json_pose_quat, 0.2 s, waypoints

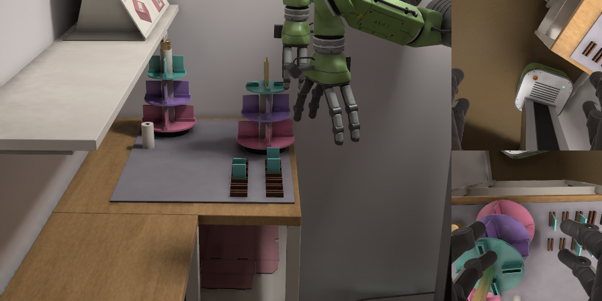R 398 -92 212, 3 -1 -100, 19 98 0, 77, tips 18 -50 146, 18 43 147, -18 43 147, -18 -43 147. L 430 301 232, 0 0 -100, 30 -95 0, 126, tips 18 74 147, 18 -74 147, -18 -74 147, -18 74 147. Base. Camera 823 1598 721, -14 -92 -37, -99 15 -1
{"right": {"position": [0.398, -0.092, 0.212], "rotation": [0.013, 0.097, 0.995, -0.002], "gripper": 0.077, "thumb": [0.018, -0.050, 0.146], "index": [0.018, 0.043, 0.147], "middle": [-0.018, 0.043, 0.147], "ring": [-0.018, -0.043, 0.147]}, "left": {"position": [0.430, 0.301, 0.232], "rotation": [0.001, 0.988, 0.152, -0.001], "gripper": 0.126, "thumb": [0.018, 0.074, 0.147], "index": [0.018, -0.074, 0.147], "middle": [-0.018, -0.074, 0.147], "ring": [-0.018, 0.074, 0.147]}, "base": [0.000, 0.000, 0.000]}

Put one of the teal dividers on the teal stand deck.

{"right": {"position": [0.418, -0.032, 0.155], "rotation": [0.048, 0.107, 0.993, -0.003], "gripper": 0.047, "thumb": [0.018, -0.036, 0.146], "index": [0.018, 0.024, 0.147], "middle": [-0.018, 0.025, 0.147], "ring": [-0.018, -0.024, 0.147]}, "left": {"position": [0.431, 0.301, 0.232], "rotation": [-0.001, 0.988, 0.151, 0.001]}, "base": [0.000, 0.001, 0.000]}
